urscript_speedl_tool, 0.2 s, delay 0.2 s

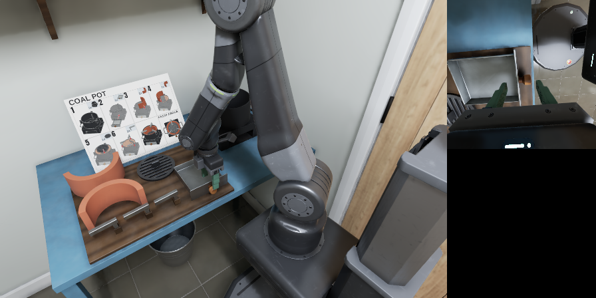R -65 633 632, 0 100 0, 55 0 -84, 61. Base. Camera 1473, -2 62 78, 100 3 0

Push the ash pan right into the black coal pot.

speedl(in_tool([0.000, 0.002, 0.091, 0.00, 0.00, 0.04]), a=5)
rq_move(113)
set_base([0.000, 0.000, 0.00])
